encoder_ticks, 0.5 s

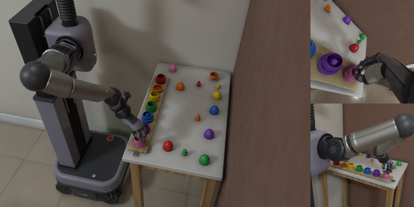R joints 163 60 -9 137 -141 -49 104, 410 -280 878, 4 -3 -100, 94 -35 5, 15, tips 12 26 104, 20 54 106, 5 54 105, -8 34 55. Torso joints 740. Base. Camera 646 -999 1796, -16 70 -70, 97 23 0
3903,2731,1946,3608,439,1492,3237,15,12,26,104,20,54,106,5,54,105,-8,34,55,740,0,0,2048

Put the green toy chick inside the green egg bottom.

3744,2621,2134,3413,630,1584,3147,22,13,22,104,20,57,106,5,57,105,-8,34,55,740,0,0,2048
